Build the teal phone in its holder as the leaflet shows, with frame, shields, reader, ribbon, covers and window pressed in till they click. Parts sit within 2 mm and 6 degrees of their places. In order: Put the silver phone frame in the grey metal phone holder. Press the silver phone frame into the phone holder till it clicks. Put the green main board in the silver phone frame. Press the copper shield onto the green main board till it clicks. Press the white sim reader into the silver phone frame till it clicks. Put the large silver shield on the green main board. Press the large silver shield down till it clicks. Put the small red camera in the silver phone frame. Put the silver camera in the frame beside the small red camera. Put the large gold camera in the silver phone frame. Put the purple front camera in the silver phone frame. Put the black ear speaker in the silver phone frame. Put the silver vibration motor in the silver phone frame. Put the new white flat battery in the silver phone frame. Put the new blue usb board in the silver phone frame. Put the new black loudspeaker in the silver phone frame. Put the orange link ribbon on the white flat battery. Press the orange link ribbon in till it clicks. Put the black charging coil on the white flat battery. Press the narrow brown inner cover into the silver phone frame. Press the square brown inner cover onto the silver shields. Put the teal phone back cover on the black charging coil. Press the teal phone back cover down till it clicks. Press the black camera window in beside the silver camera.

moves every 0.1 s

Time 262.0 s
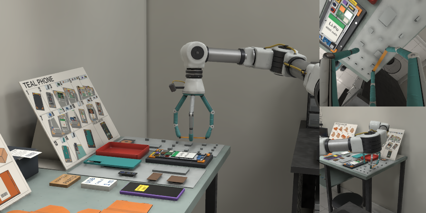C511 R532606676498599490516510598101t500445699i550526700m449530699e619543710

R492494450500505500500e476490492
R490497440500506500500i491499500m510497500
R489497434500507500500i490500500m510496500
R488498431500507500500m511496500
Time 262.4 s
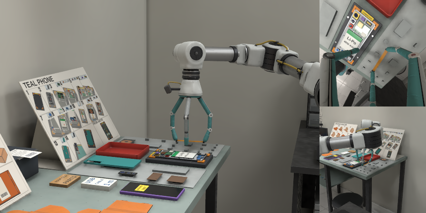C511 R527606658498600490522510597100t500445699i550527699m449528699e609539707

R488498431500507500500
R489498435499506501500i489499500m512497500e461492480
R490498441499506501500m512497500e465491480
R493499452499505500500i488499500m513497500
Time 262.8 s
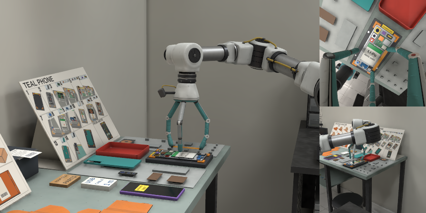C511 R522605638497599491529510595100t500445699i550528700m450527699e595536701

R495500464
R497501478500502500500i487499499m514498499
R499502488i486499499
R500502495
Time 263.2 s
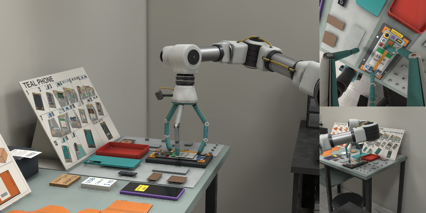C511 R521606631497600491532510594101t500445699i551529699m450527699e589535697

Ri485498499m514498499
Ri484497499m515498499
hold
Ri483497499m516498499
hold
Ri482497499m517498499
hold
Ri481496499m518498499
hold
R501500499i480496498m519498499
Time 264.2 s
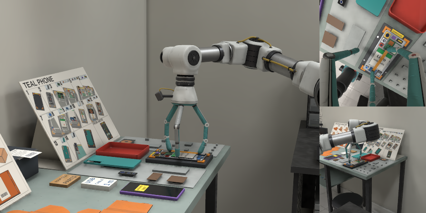C511 R521607631497599490531510594101t500445699i550529699m450528699e589535697

R501500500499499500500
R501501500i479496498
R501502500499499501500i479496499m520498499
R501503500i478495499m521498499
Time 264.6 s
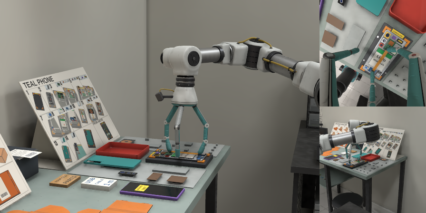C511 R521607631496599489530511595101t500445699i550528699m450528700e589536698

R501503500
R501503499m522498499
R500502499i477496498
R500503499m523497498
